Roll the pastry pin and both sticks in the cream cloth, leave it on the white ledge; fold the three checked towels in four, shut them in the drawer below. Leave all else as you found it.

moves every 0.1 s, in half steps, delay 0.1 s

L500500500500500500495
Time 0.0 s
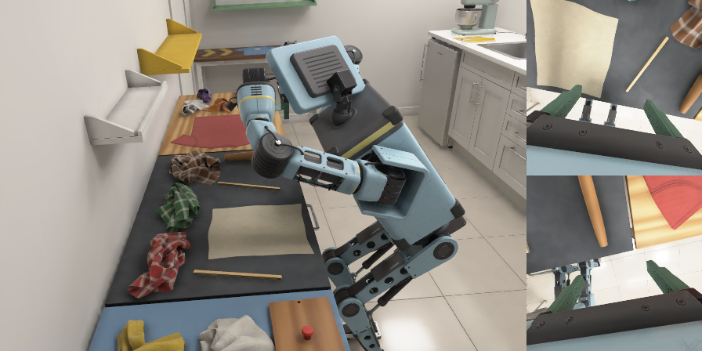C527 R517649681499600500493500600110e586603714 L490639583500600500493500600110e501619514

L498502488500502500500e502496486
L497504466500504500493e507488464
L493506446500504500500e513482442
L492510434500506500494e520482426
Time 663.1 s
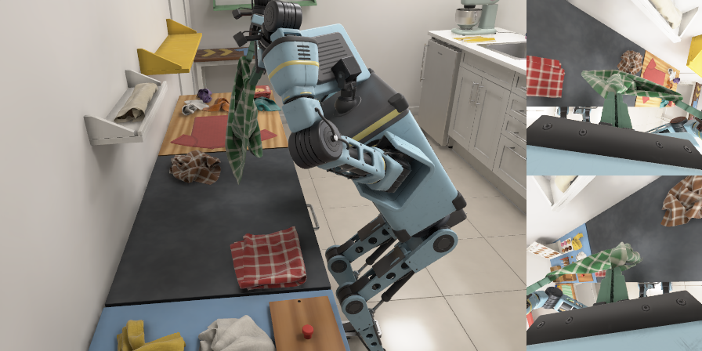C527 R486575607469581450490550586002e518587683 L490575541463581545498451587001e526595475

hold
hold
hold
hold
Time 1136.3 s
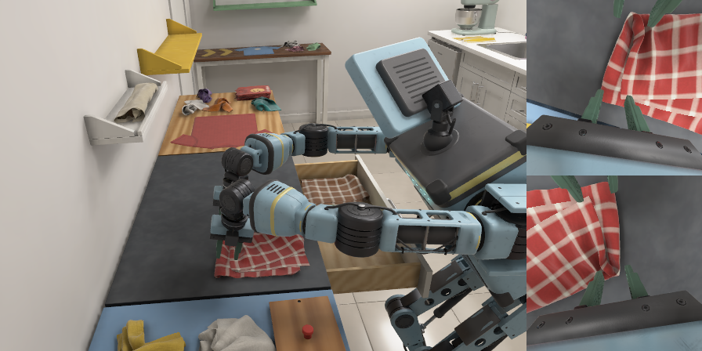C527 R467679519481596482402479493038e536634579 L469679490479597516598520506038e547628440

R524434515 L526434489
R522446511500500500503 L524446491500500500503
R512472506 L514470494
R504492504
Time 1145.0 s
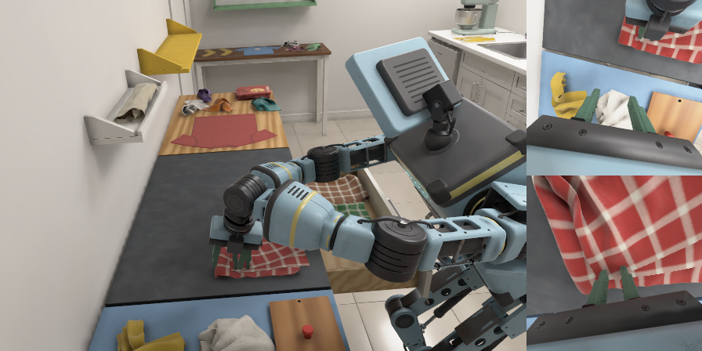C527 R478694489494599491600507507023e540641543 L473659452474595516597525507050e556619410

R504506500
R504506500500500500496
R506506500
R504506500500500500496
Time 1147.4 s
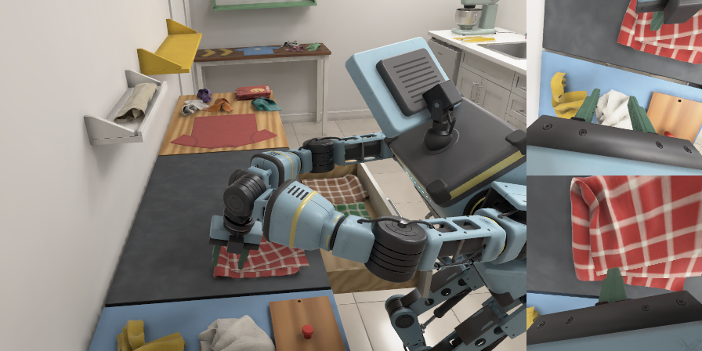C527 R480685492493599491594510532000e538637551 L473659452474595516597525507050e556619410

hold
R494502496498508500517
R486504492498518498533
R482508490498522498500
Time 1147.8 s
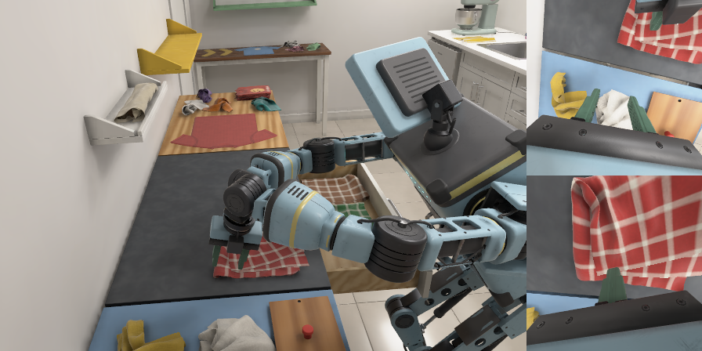C527 R478686491493599491596509526019e539637548 L473659452474595516597525507050e556619410

R482510488498522498531
R484510492498522498500
R488508492498520498500
R494506496500512500500
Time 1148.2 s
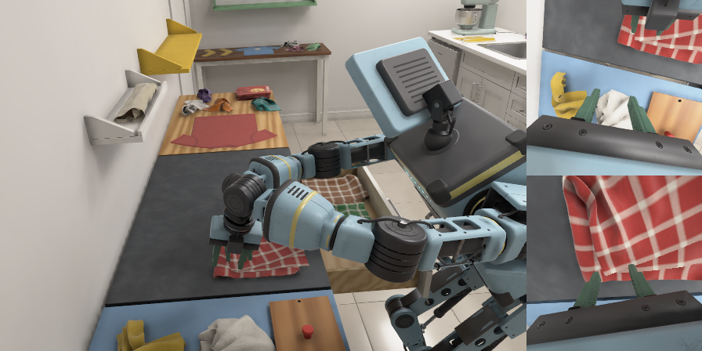C527 R474688489494599490599507509050e542636537 L473659452475595516597525507050e556619410

hold
hold
hold
hold
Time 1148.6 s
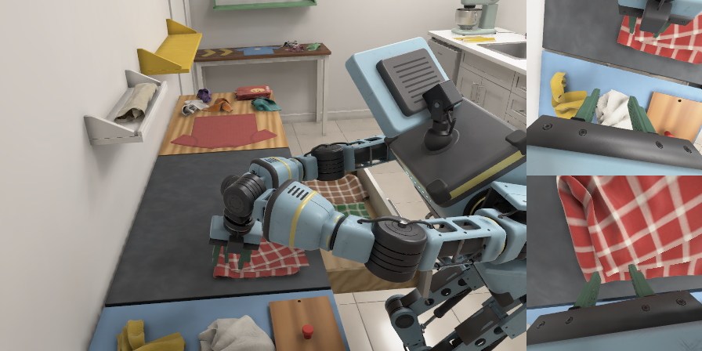C527 R474688489493599491599508508050e543636536 L473659452474595516597525507050e556619410

hold
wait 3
R498506498488500498500
R498510496476500495500
R498514498480500498500
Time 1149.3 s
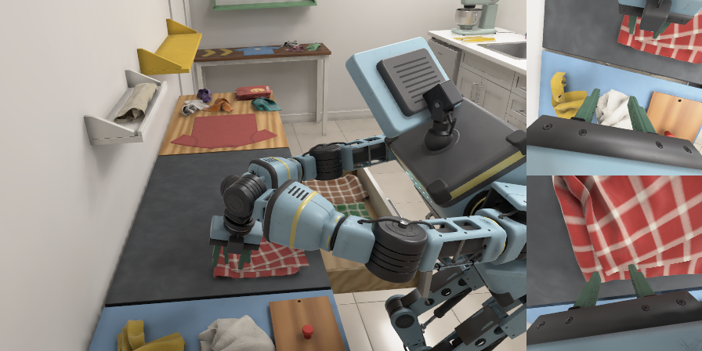C527 R474689489495598482599507507050e540639543 L473659452474595516597525507050e556619410

R500514496490500498500
R500516496496500500500
R498516498498500500500
R498512502
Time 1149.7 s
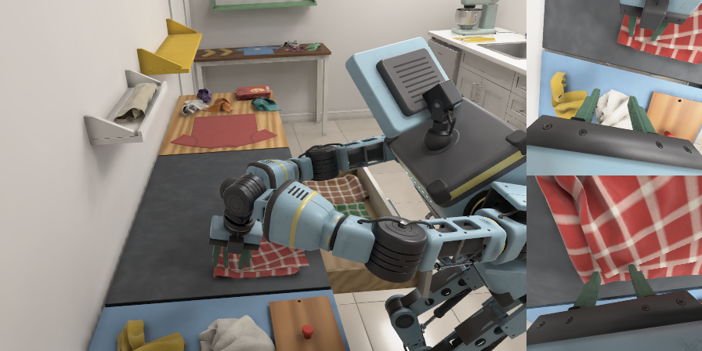C527 R474692488495597477600507507050e540641545 L473659452474595516597525507050e556619410

hold
hold
hold
R500502498
R500504498
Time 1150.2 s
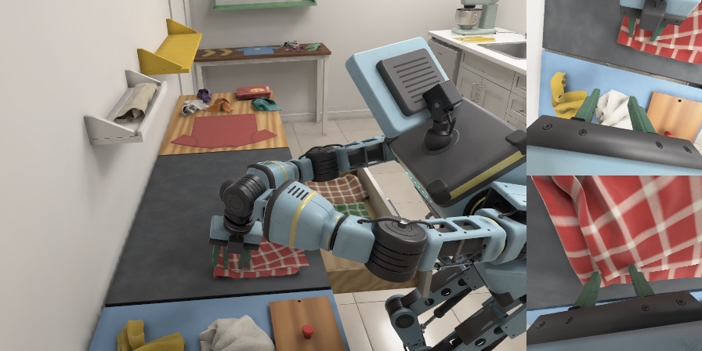C527 R474693488495597477600507507050e540642545 L473659452474595516597525507050e556619410

R500506498
R500506500
R500506498
hold
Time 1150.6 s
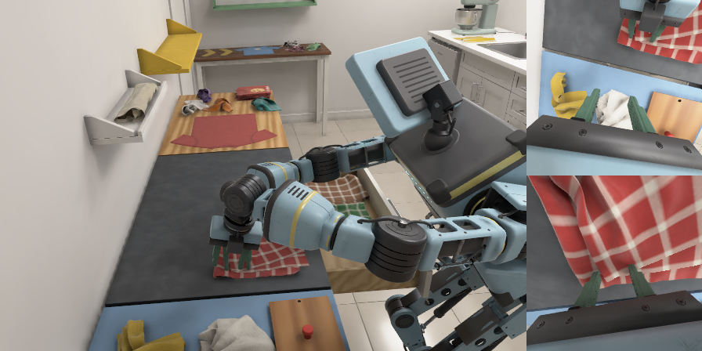C527 R474694488495597477600506507050e540642544 L473659452474595516597525507050e556619410

R500506498
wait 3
R500506498500500500496
R502506498
R504506500500500502495
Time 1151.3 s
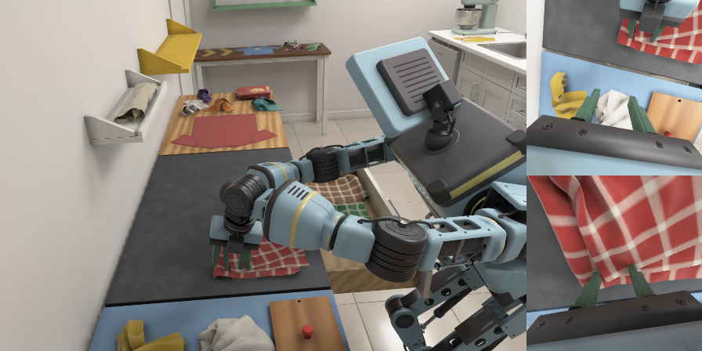C527 R474694488496597477600506507046e540642544 L473659452474595516597525507050e556619410

R504506500
R504506500500500500496
R504506500
R504506500500500500495
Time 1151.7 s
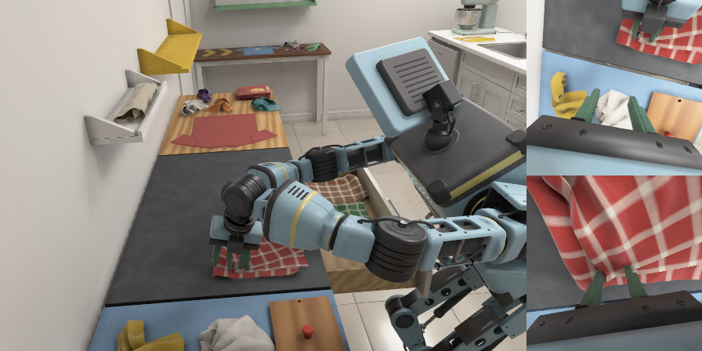C527 R475694488495597477600506507037e539643546 L473659452474595516597525507050e556619410

R506506500
R504506500500500500496
R504506500
R506506500500500500495
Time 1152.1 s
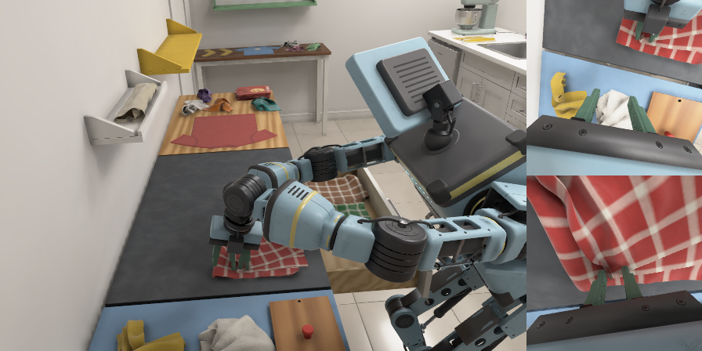C527 R476694488495597477600506507027e539644548 L473659452474595516597525507050e556619410

R506508500
R504506500500500500496
R506506500
R506508500500500500495
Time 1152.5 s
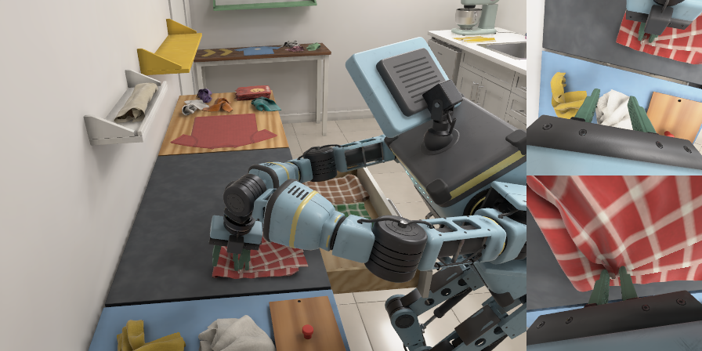C527 R477694488495597477600506507019e538644550 L473659452474595516597525507050e556619410

R506508500
R504506500500500500496
R506506502
R506508502500500500496
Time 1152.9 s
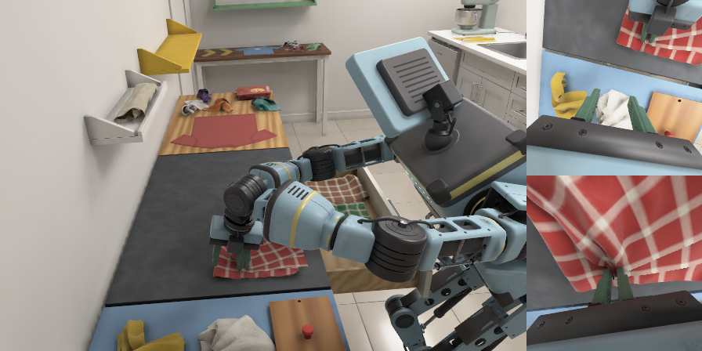C527 R478694488495597477600507507011e538645552 L473659452474595516597525507050e556619410

R506508500
R506508500500500500495
R506506500
hold
